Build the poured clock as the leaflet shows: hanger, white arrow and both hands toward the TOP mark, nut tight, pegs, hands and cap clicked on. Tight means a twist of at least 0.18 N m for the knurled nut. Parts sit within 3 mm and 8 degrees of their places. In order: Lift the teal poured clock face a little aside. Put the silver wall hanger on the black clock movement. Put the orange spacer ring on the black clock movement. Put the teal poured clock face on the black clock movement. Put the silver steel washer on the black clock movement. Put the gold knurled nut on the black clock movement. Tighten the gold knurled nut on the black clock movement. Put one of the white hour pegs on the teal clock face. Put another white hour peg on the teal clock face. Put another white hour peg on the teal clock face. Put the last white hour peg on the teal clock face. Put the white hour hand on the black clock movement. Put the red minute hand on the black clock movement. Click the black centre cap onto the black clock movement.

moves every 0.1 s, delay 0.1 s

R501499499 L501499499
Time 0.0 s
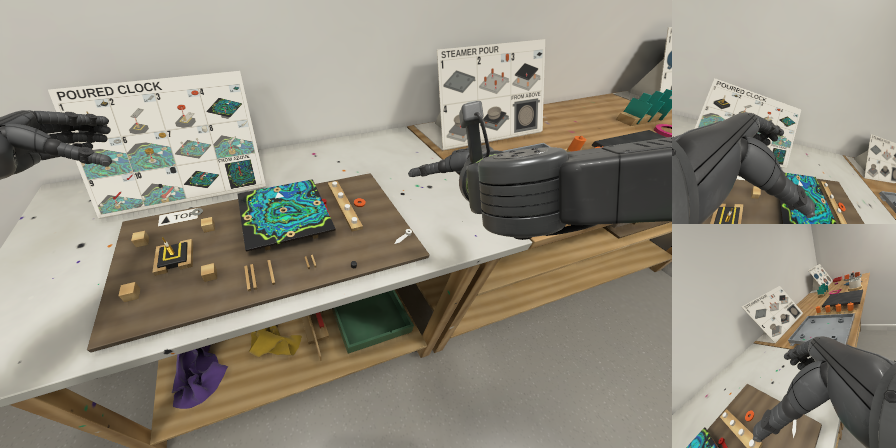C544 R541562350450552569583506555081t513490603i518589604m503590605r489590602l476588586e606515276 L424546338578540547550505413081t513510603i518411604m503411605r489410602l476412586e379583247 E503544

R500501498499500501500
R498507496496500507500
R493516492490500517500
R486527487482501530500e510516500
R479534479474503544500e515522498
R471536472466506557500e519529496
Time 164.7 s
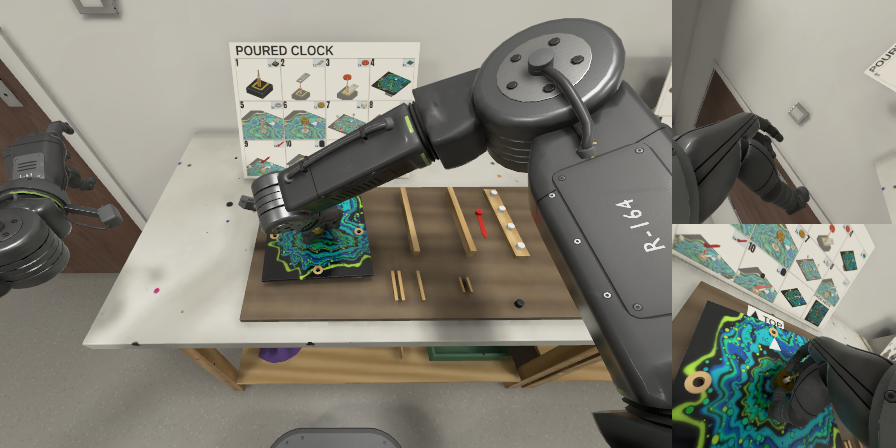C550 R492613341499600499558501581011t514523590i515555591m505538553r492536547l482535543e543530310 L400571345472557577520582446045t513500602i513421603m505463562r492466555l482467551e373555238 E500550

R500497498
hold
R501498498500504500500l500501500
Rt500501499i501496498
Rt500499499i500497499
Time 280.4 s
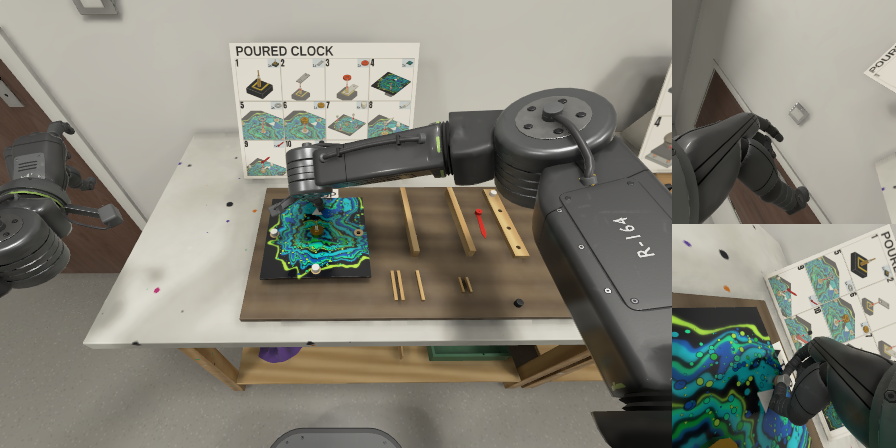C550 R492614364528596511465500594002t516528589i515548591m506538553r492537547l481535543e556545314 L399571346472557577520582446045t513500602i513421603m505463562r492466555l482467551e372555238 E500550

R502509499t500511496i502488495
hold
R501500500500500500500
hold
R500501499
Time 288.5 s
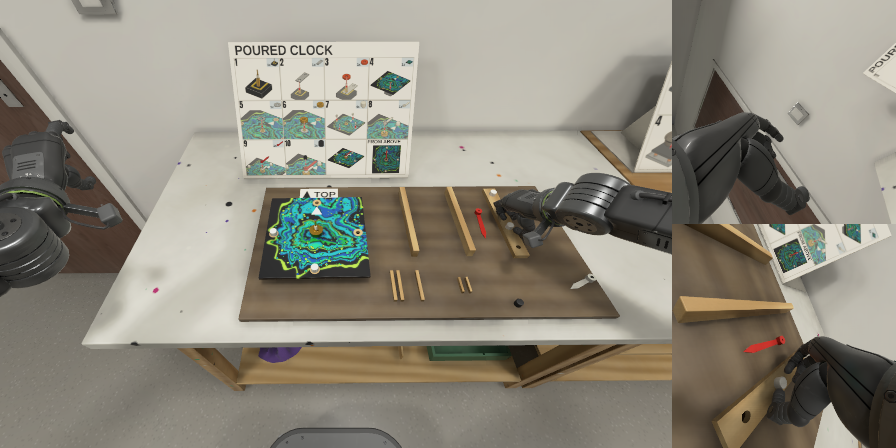C550 R593618350523597508465501594013t514521590i514558591m505537562r492534555l482533549e627549263 L399570345472557577520582446045t513500602i513421603m505463562r492466555l482467551e372555238 E500550

R502482499494500519500
R501488500496500512500
hold
hold
R499499499500500501500
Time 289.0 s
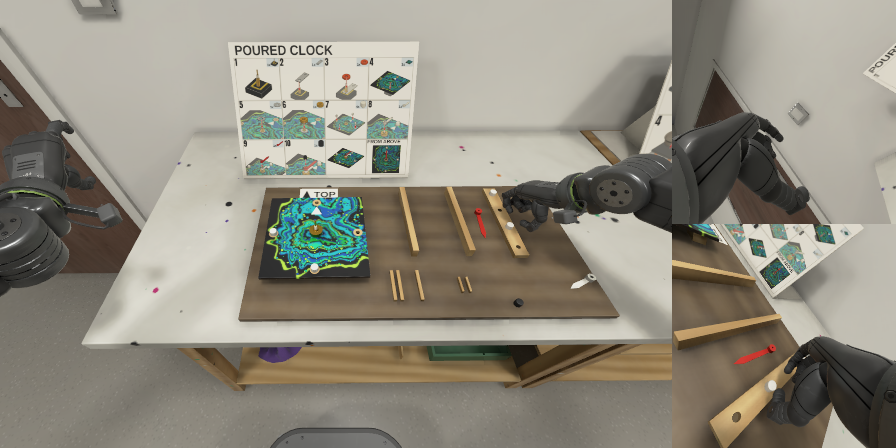C550 R593612349501600500464500593013t514521590i514558591m505536562r492534555l482533550e627549261 L399570346472557577520582446045t513500602i513421603m505463562r492466555l482467551e372555238 E500550

hold
hold
hold
R500502499
R500504499
R500506499
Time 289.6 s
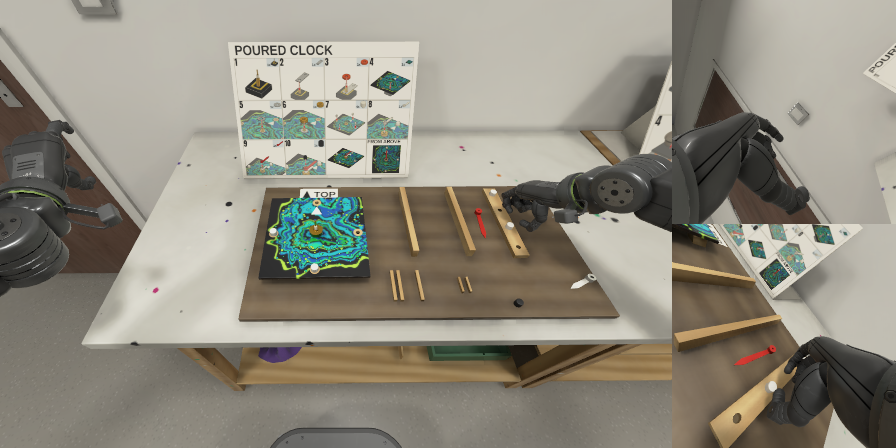C550 R593612349500600500464500593013t514521590i514558591m505536562r492534555l482533550e627549261 L399570346472557577520582446045t513500602i513421603m505463562r492466555l482467551e372555238 E500550

R500507499
R500507499
R500507499
R500507499
R500507499
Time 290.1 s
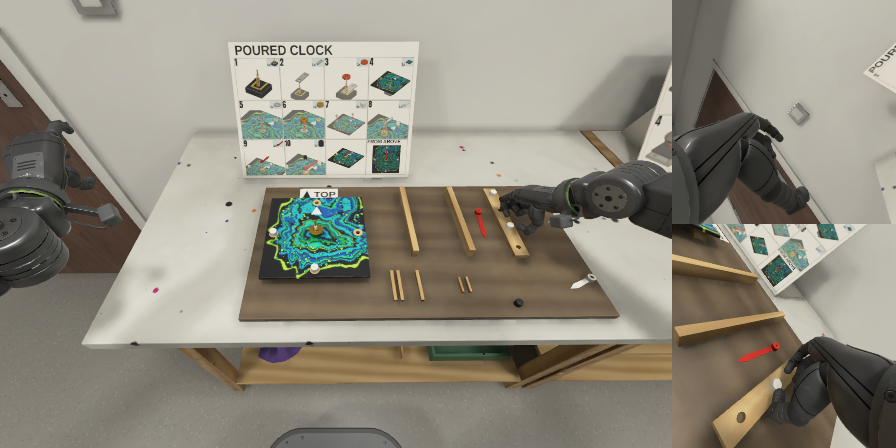C550 R593616349500600500464500593013t514521590i514558591m505536562r492534555l482533550e627550261 L399570346472557577520582446045t513500602i513421603m505463562r492466555l482467551e372555238 E500550

R500507499
R500506499
R500505499
R500503499
hold
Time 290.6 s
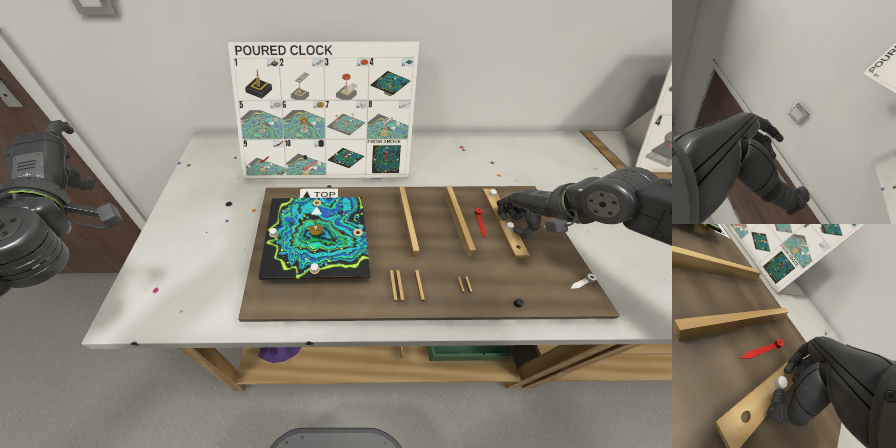C550 R593618349500600500465500593013t514521590i514558591m505536562r492534555l482533550e627550262 L399570345472557577520582446045t513500602i513421603m505463562r492466555l482467551e372555238 E500550

hold
R500500499
hold
hold
Rt501505500i501495500
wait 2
Rt500502500i500495500
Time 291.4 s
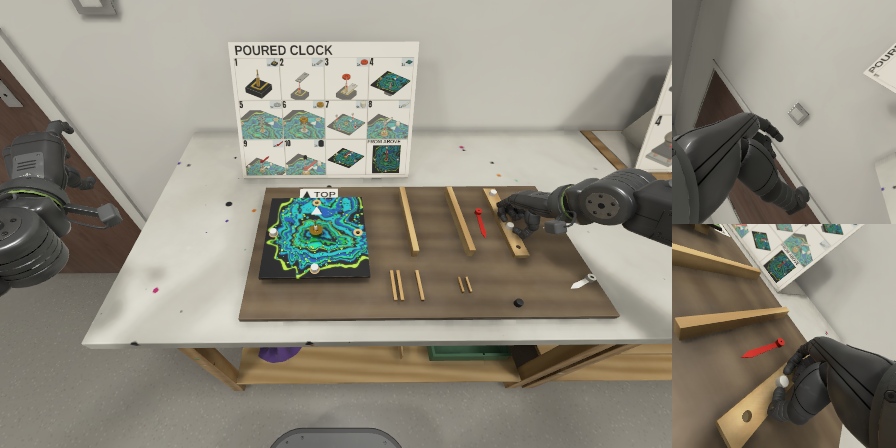C550 R593619349500600500465500593008t515524590i515555592m505536562r492534555l482533550e627550262 L399570345472557577520582446045t513500602i513421603m505463562r492466555l482467551e372555238 E500550

Ri500495500
Rt500501500i500495500
Ri500499500
Rt500501499i500498499
Rt500504497i501495497m500500498r500500498l501500498
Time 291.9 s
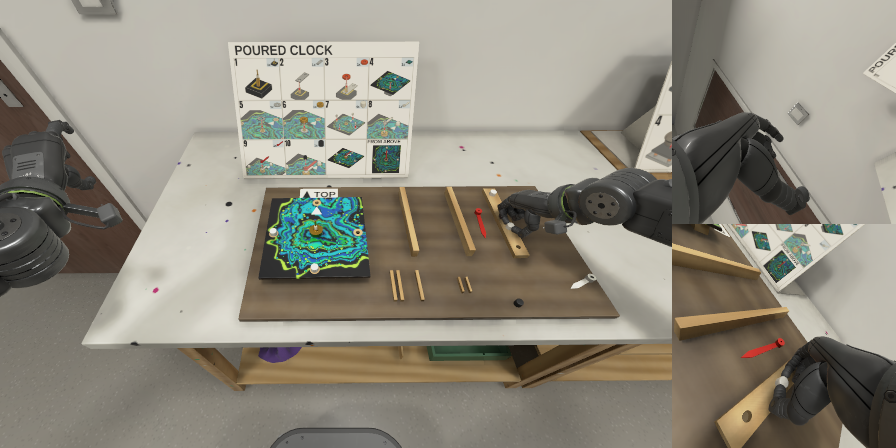C550 R593618349500600500464500593004t515526591i515550592m505536562r492534555l482533550e627550262 L399570345472557577520582446045t513500602i513421603m505463562r492466555l482467551e372555238 E500550

Rt501506497i502493496m500500497
Rr500500497
Rt501507498i501492497m500500497l500500498
Rr500500498
Rt501508497m500500497r500500498l500500498
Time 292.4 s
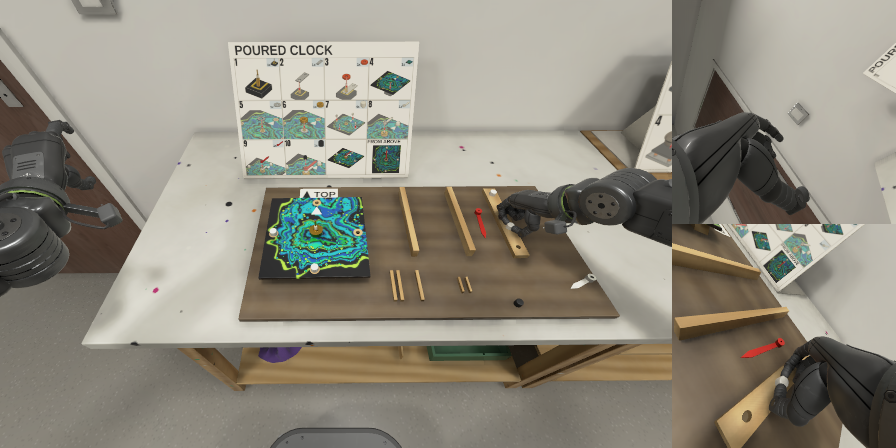C550 R593618349500600500465500593003t515527590i516549591m505536559r492534553l483533548e627550262 L399570345472557577520582446045t513500602i513421603m505463562r492466555l482467551e372555238 E500550

Rr500500498l501501498
hold
R500498499i502492496m500500498r500500498l500500498
R500493498
R500487499
R498477499m500501498r499501498l500501499
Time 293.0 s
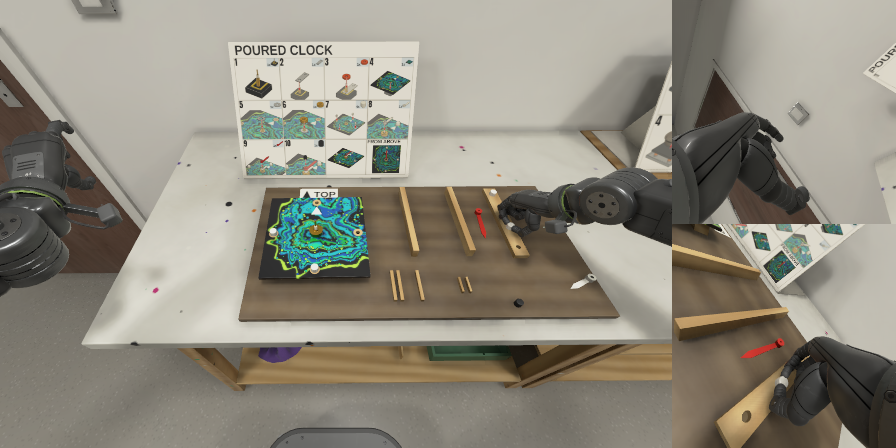C550 R593618349500600500464500593003t515527590i516549592m505536555r492534549l482533544e627550262 L399570345472557577520582446045t513500602i513421603m505463562r492466555l482467551e372555238 E500550

R491471500
R471475503
R451484506e491488523
R435491509
R429495509t501508496i500491495r500501499l500501499
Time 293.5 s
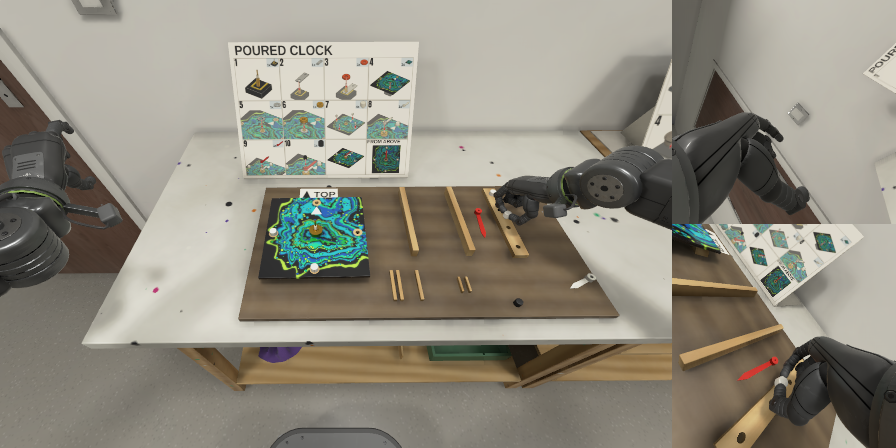C550 R585609350500600500465500593003t515527590i517549592m505537553r491535548l482534543e626548264 L399570346472557577520582446045t513500602i513421603m505463562r492466555l482467551e372555238 E500550

R427497509
R426497508
R426498508i502492495r500501500e467493548
R426497509e461493549
R426498509e458494547
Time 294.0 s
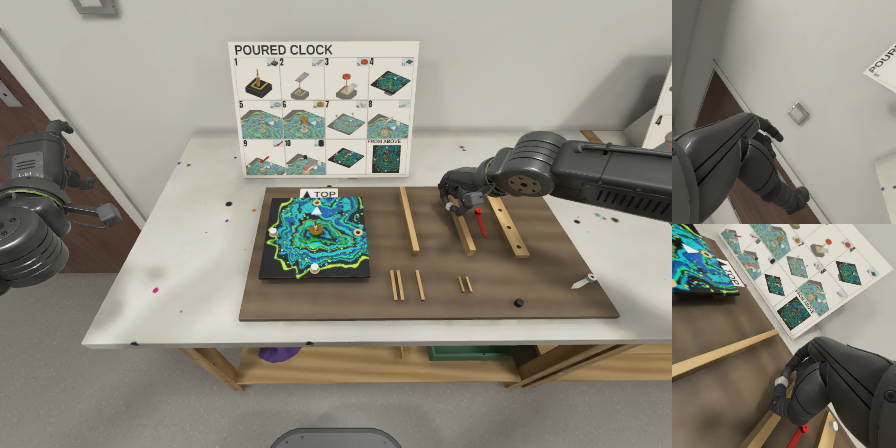C550 R556608354501600500465501594003t515527590i515548592m505537553r491536547l482535542e616544282 L399570345472557577520582446045t513500602i513421603m505463562r492466555l482467551e372555238 E500550

R426498509e454497545
R426497509e449497543
R427497509
R427497508
R427498508
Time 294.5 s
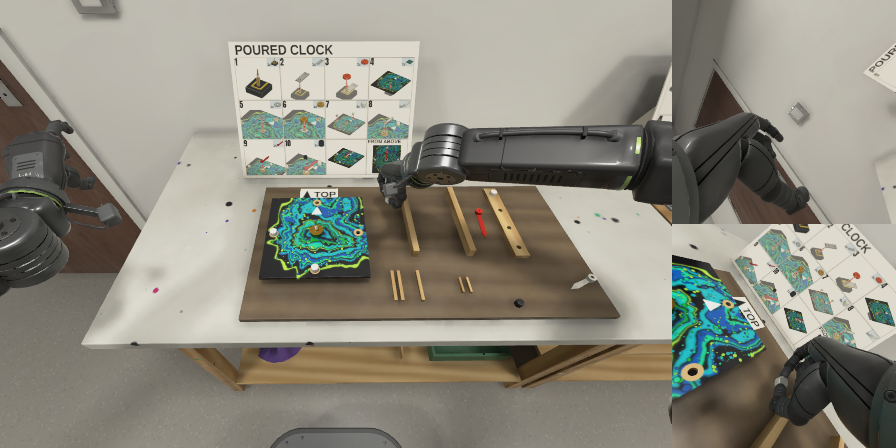C550 R526607359501600500465501594003t515527590i516549592m505537553r491536547l482535542e597542300 L399570345472557577520582446045t513500602i513421603m505463562r492466555l482467551e372555238 E500550

R427497509e437502528
R431499508e437503523
R443504506501500501500e448506516
R460508504e460509511
R478508502
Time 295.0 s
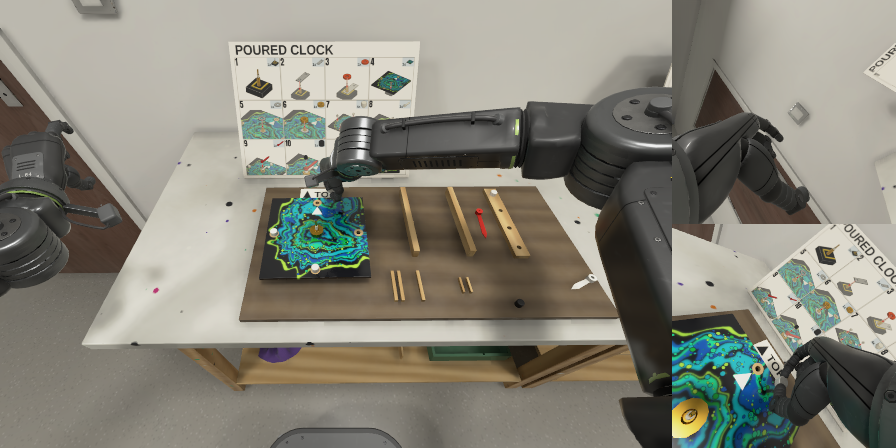C550 R497607362501600499465501594003t515527590i516549592m505537553r491536547l482535542e573543311 L399571345472557577520582446045t513500602i513421603m505463562r492466555l482467551e373555237 E500550

hold
Rt501507497i500493496
Rt501504498i500495497
Rt501503499i500496498l500500501
Rm500500501r500500501
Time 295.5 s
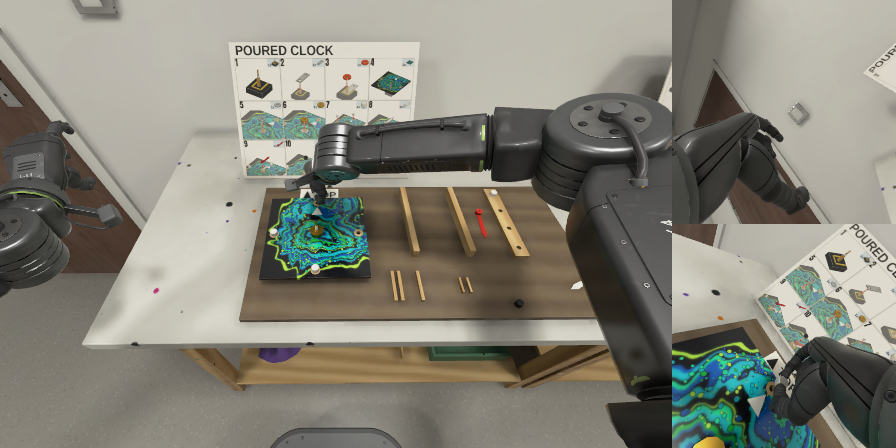C550 R491610363500600500465500594003t515527590i515548592m505537553r491536547l482535542e567545313 L399571345472557577520582446045t513500602i513421603m505463562r492466555l482467551e372555238 E500550

Rl500499501
Rr500499501
R502499500
Rt500504499
R502499499
Rt500506498i501495497
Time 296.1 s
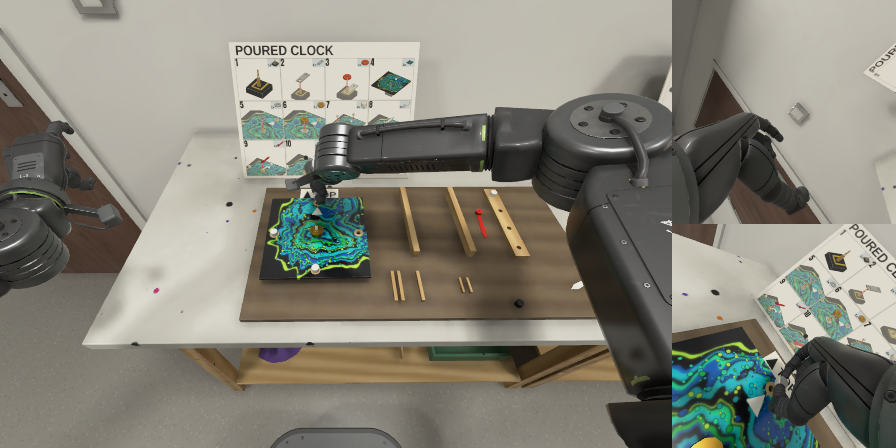C550 R491609363500600500465500594004t516527591i515548592m505537554r492535548l481534544e568545313 L399571345472557577520582446045t513500602i513421603m505463562r492466555l482467551e372555238 E500550

Rr500501499
Ri501494497m500500499l501501500
hold
R502501499l500501499
R502503499r500500499
R502506499
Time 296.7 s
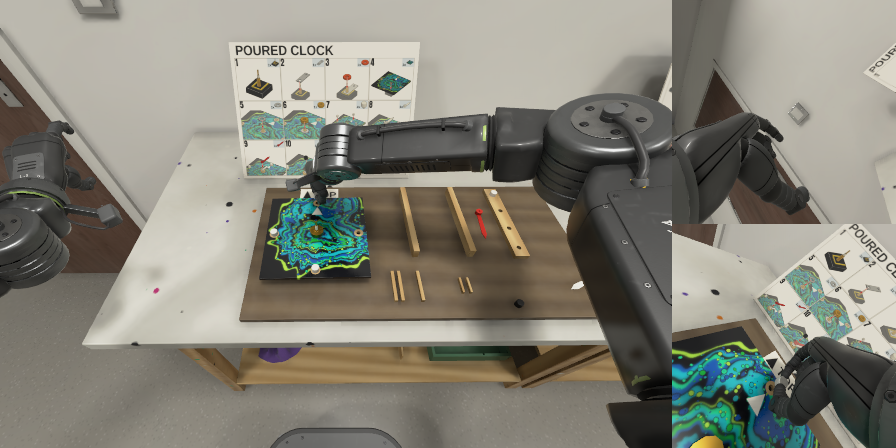C550 R492610363500600500465500594004t515527591i515548592m505537553r492536547l482535543e568546313 L399571345472557577520582446045t513500602i513421603m505463562r492466555l482467551e372555238 E500550

R501507499
R501507499
hold
R501503499
R501502499
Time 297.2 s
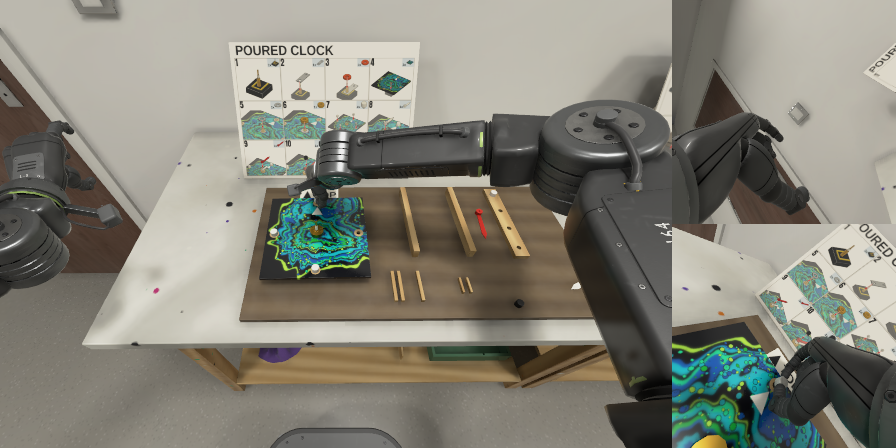C550 R492612363500600500465500594003t515527591i515548592m505537553r492536547l481535543e568547313 L399571345472557577520582446045t513500602i513421603m505463562r492466555l482467551e372555238 E500550

R501502499t501504499i501496498
Rt501505498i501495497m500500501r500500501l501499501
R501499499t501506498i501494497
hold
Rr500500499
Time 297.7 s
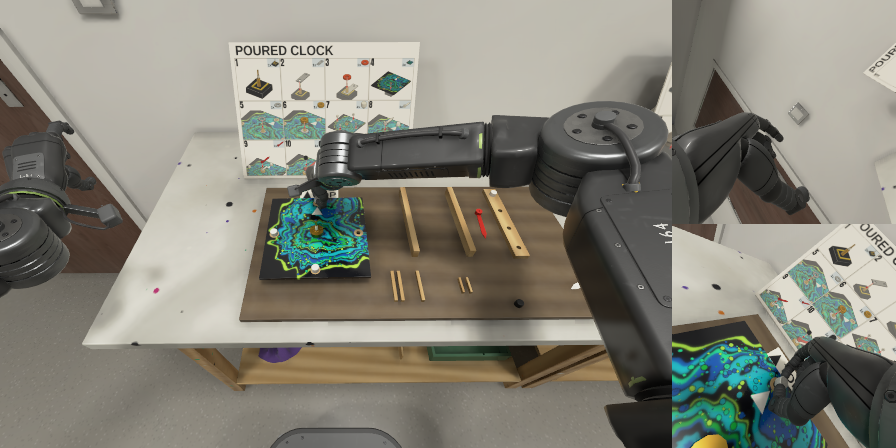C550 R492613363500600500465500594004t515527591i515548592m505537554r492536548l482535543e568547313 L399571345472557577520582446045t513500602i513421603m505463562r492466555l482467551e372555238 E500550

Rm500500499l500501499
Rt500507497
hold
hold
hold
R500498499
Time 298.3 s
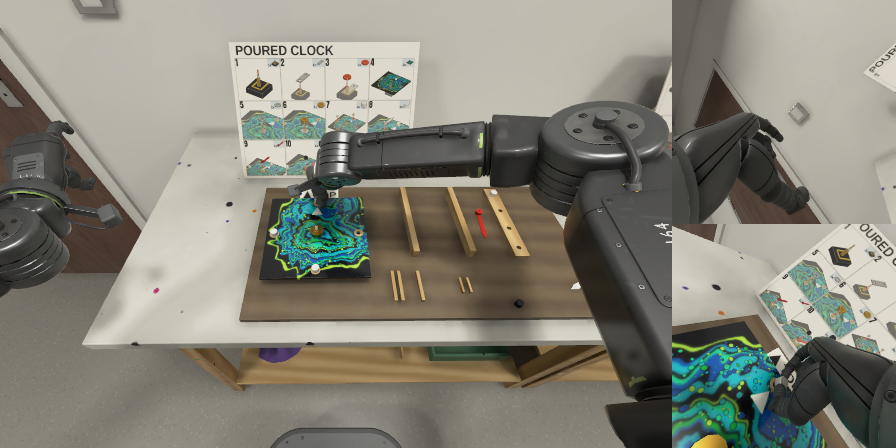C550 R492613363500600500465500594003t515527591i515548592m505537553r492536547l482535542e568547313 L399571345472557577520582446045t513500602i513421603m505463562r492466555l482467551e372555238 E500550

R500499499
R500500499
R501501499t501505498
R501502499
Rt501506498
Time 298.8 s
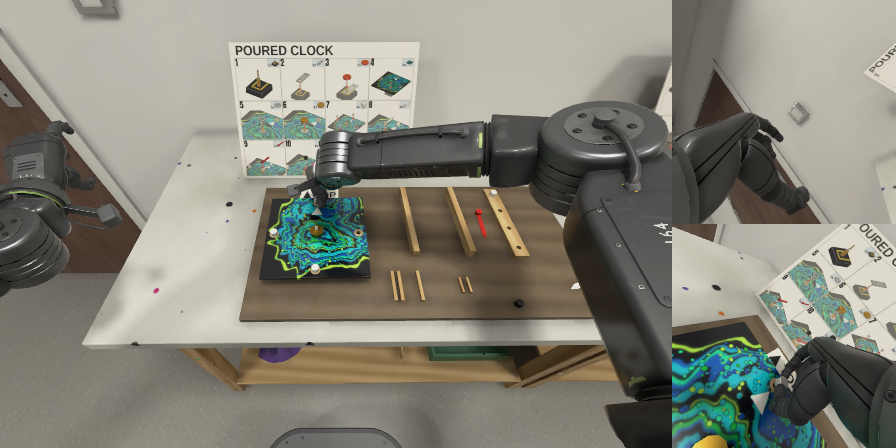C550 R492612363500600500465500594003t515527591i515548592m505537553r492536547l482535542e567547313 L399571345472557577520582446045t513500602i513421603m505463562r492466555l482467551e372555238 E500550

Rt501507497i501493496
Rt501508497
Rt501509496i502492495
R500501499i502491495
hold
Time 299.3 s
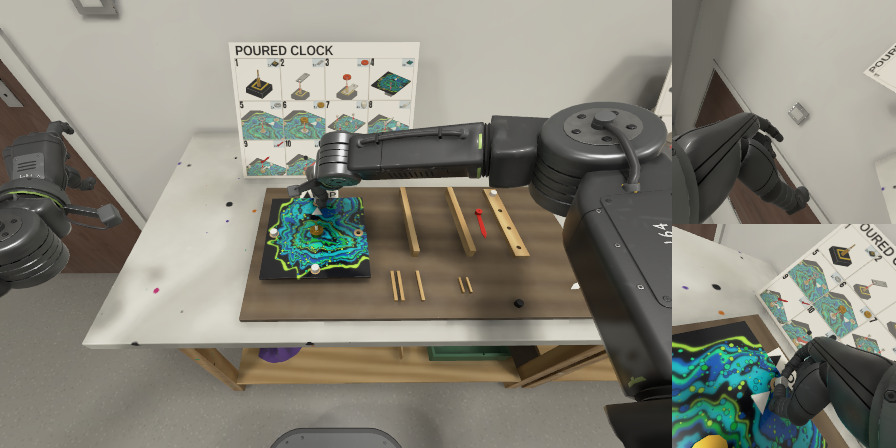C550 R492613363500600500465500594003t515527591i516548592m505537553r492536547l482535542e567548313 L399571345472557577520582446045t513500602i513421603m505463562r492466555l482467551e372555238 E500550

Rt502512495i502489494
R500502498t502513494i502488493
R500504499
R501505499
R501506499
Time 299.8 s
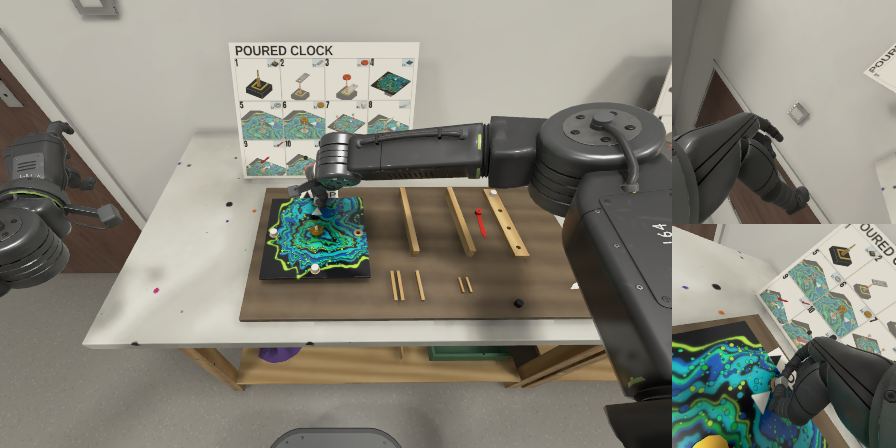C550 R491613363500600500465500594003t515527590i515548592m505537553r492536547l482535542e567548313 L399571345472557577520582446045t513500602i513421603m505463562r492466555l482467551e372555238 E500550

R500507499
R500508499
R500508499
R500509499
R500509498
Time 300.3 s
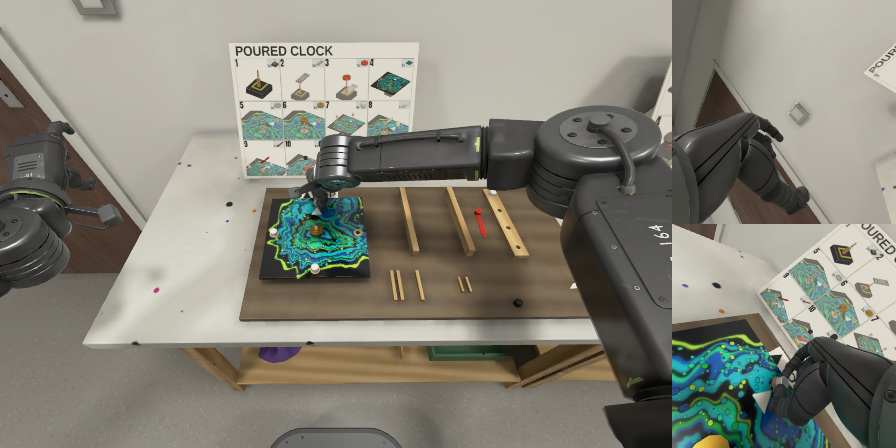C550 R491614364500600500465499594004t515526590i515548591m505537553r492536547l482535542e567549314 L399571346472557577520582446045t513500602i513421603m505463562r492466555l482467551e372555238 E500550

R500509498
hold
hold
Rt501511496
hold
hold
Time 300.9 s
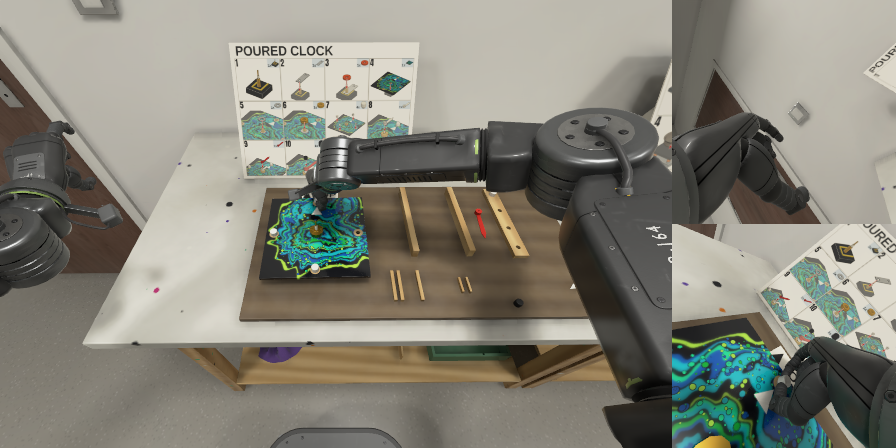C550 R491615364500600501465499594002t515528589i515548591m505537553r492536547l482535542e567549313 L399571346472557577520582446045t513500602i513421603m505463562r492466555l482467551e372555238 E500550

hold
R500507498
R500508498
hold
R500509498
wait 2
R501500499
hold
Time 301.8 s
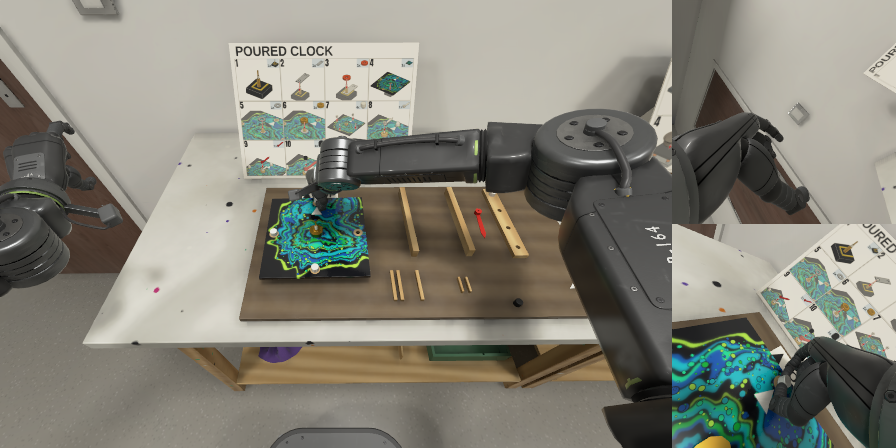C550 R491615364500600501465499594002t515528588i515548590m505537553r492536547l482535542e567550314 L399571346472557577520582446045t513500602i513421603m505463562r492466555l482467551e372555239 E500550

hold
R501501499500500500500
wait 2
R501498498
R501495499
R500494499
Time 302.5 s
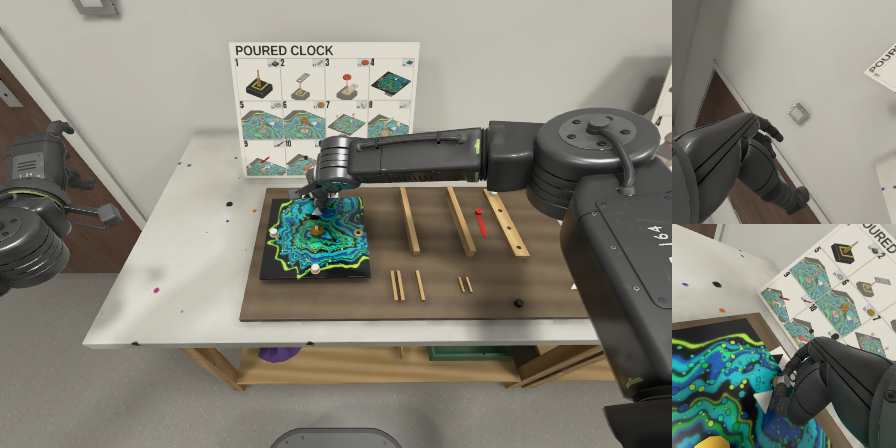C550 R492614363500600500465500594002t515528589i515548591m505537553r492536547l482535542e567549313 L399571345472557577520582446045t513500602i513421603m505463562r492466555l482467551e372555238 E500550

hold
hold
R500499498
hold
hold
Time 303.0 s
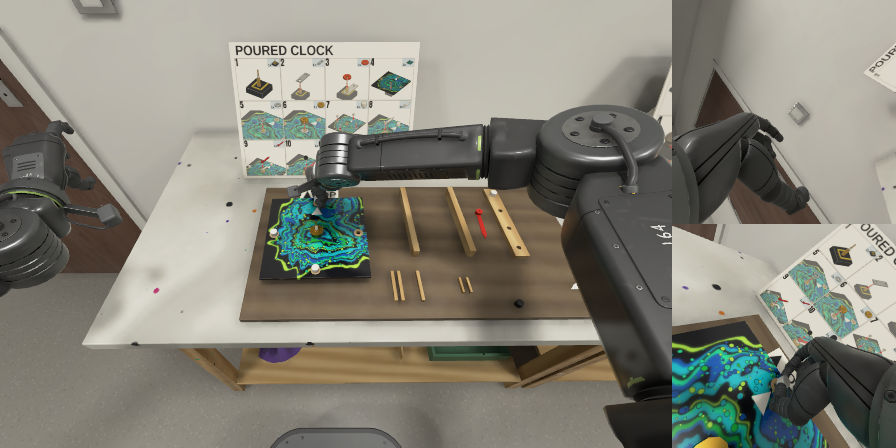C550 R491613363500600500465500594002t515528590i515548592m505537553r492536547l482535542e568548313 L399571345472557577520582446045t513500602i513421603m505463562r492466555l482467551e372555238 E500550

hold
R500499499502500494500
R500498499504500488500
R500497498506500484500
R500497498507500483500
R500497498505500487500
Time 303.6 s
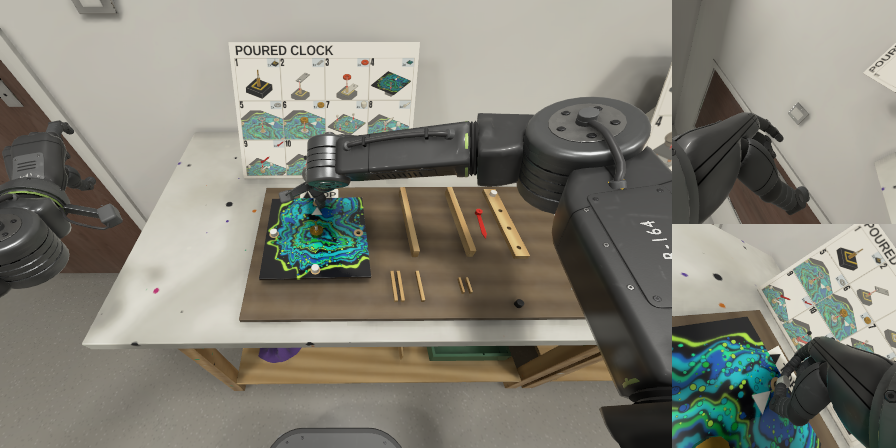C550 R491613363512599505465500594002t515528590i515548592m505537553r492536547l482535542e564547313 L399571345472557577520582446045t513500602i513421603m505463562r492466555l482467551e372555238 E500550

hold
hold
hold
hold
hold
hold
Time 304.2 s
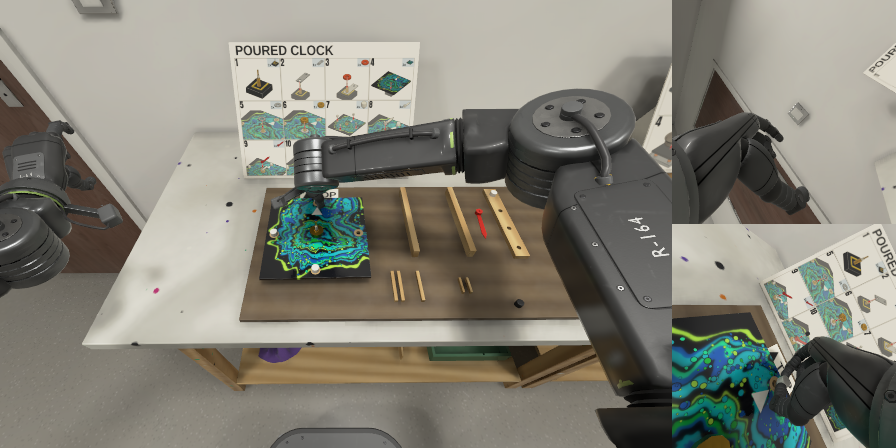C550 R492612363521597508465500594002t515528590i515548592m505537553r492536547l482535542e559545314 L399571345472557577520582446045t513500602i513421603m505463562r492466555l482467551e372555238 E500550

hold
R501500499
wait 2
R500500498
R500501498
hold
R501501499
R501501499
R501502499
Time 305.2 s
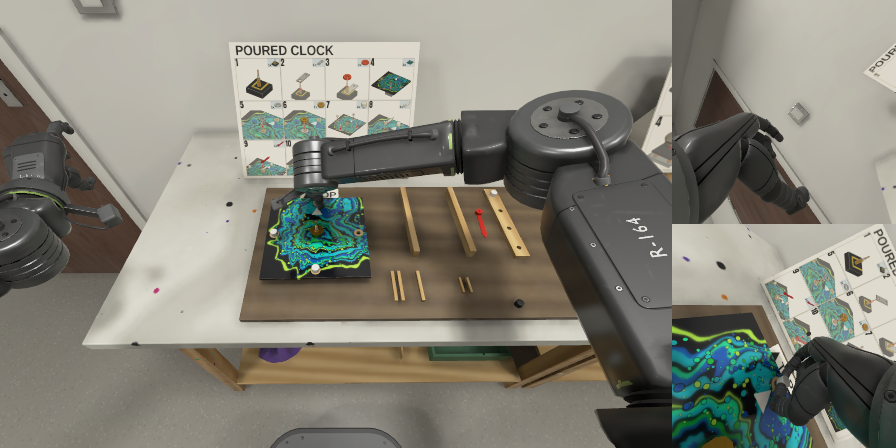C550 R492613363521597508465500594002t515528590i515548592m505537553r492536547l482535542e559545314 L399571345472557577520582446045t513500602i513421603m505463562r492466555l482467551e372555238 E500550

R501502499
R501502499
hold
R501499499
hold
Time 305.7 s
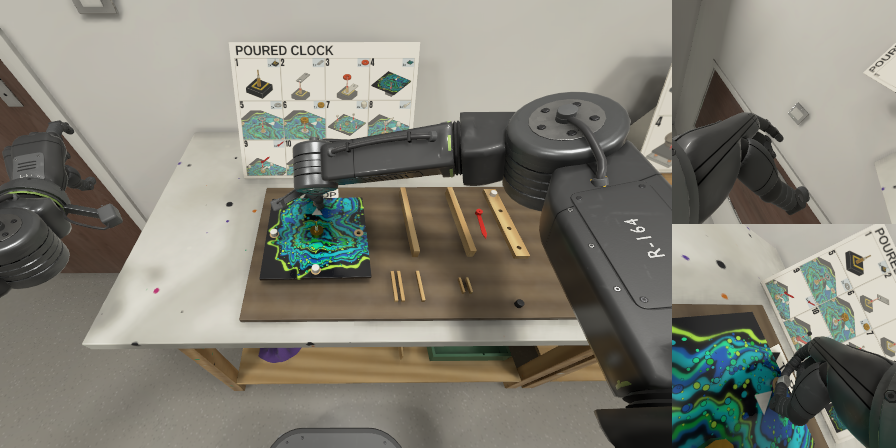C550 R492613363521597508465500594002t515528589i515548592m505537553r492536547l482535542e559546314 L399571345472557577520582446045t513500602i513421603m505463562r492466555l482467551e373555238 E500550

hold
hold
hold
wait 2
R502499498
R502498498
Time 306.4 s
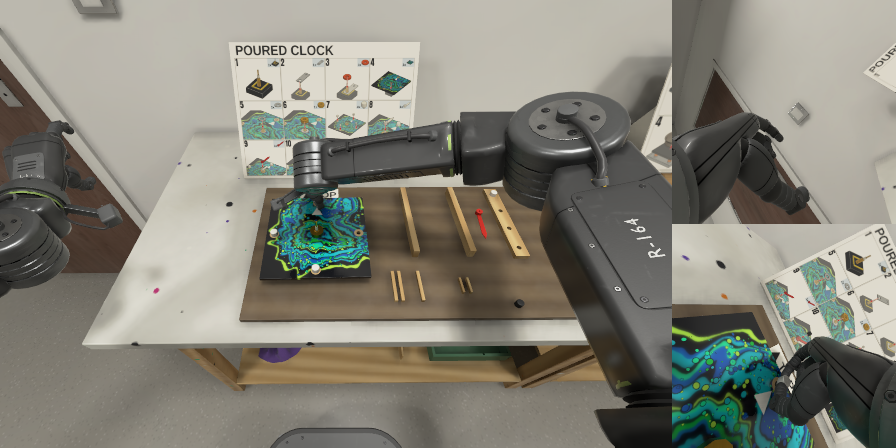C550 R492613363521597508465500594002t515528589i515548592m505537553r492536547l482535542e559546314 L399571345472557577520582446045t513500602i513421603m505463562r492466555l482467551e372555238 E500550

R502498497
R503499496
hold
R502501498
R501502499
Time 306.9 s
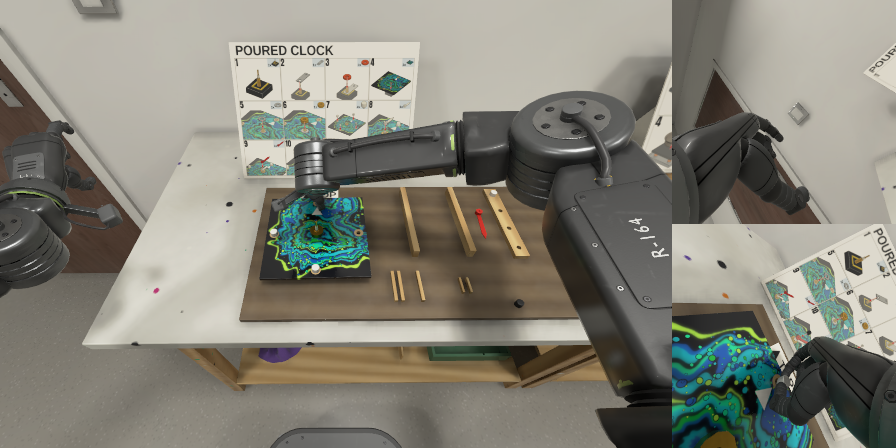C550 R492613362521597508465500594002t515528589i515548592m505537553r492536547l482535542e560545314 L399571345472557577520582446045t513500602i513421603m505463562r492466555l482467551e372555238 E500550

hold
R501501499
R501501499
hold
R501499499
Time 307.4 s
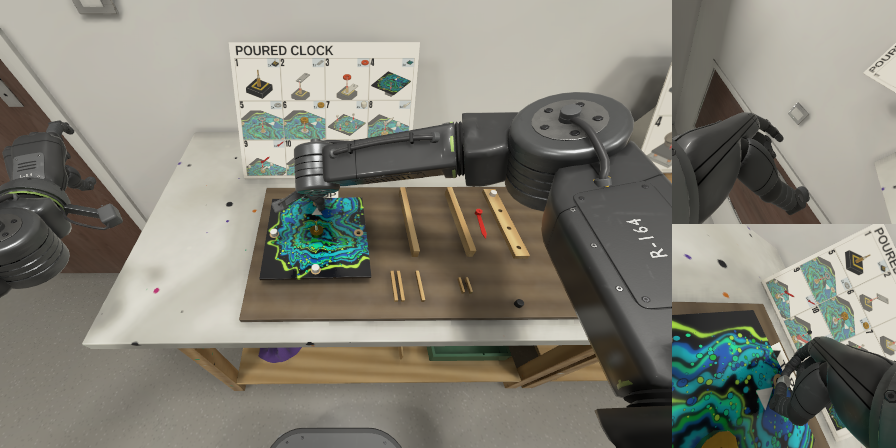C550 R492614362521597508465500594002t515528589i515548592m505537553r492536547l482535542e560546314 L399571345472557577520582446045t513500602i513421603m505463562r492466555l482467551e372555238 E500550

Ri503487492
hold
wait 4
R501498500
hold
R500498500
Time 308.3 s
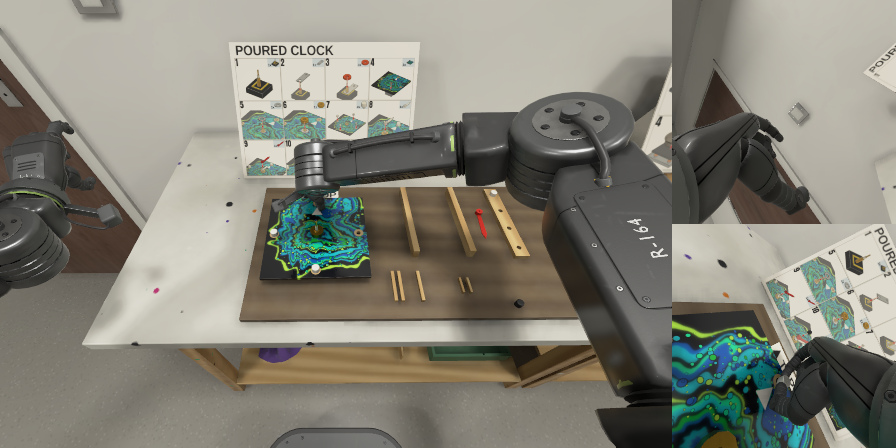C550 R492613362521597508465500594002t515528589i515548592m505537553r492536547l482535542e560546314 L399571345472557577520582446045t513500602i513421603m505463562r492466555l482467551e372555238 E500550

R500500500
hold
R501502499
R501502499
hold
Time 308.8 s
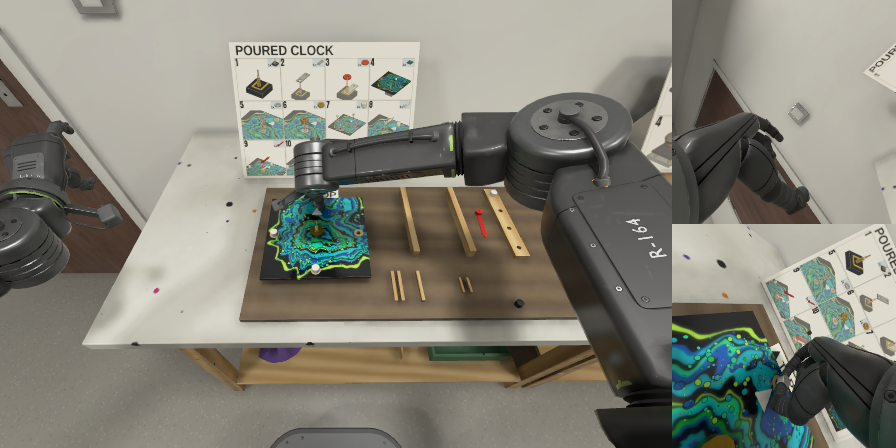C550 R492613363521597508465500594002t515528589i515548592m505537553r492536547l482535542e559546314 L399571345472557577520582446045t513500602i513421603m505463562r492466555l482467551e372555238 E500550

hold
hold
R501500500
hold
hold
R501502499
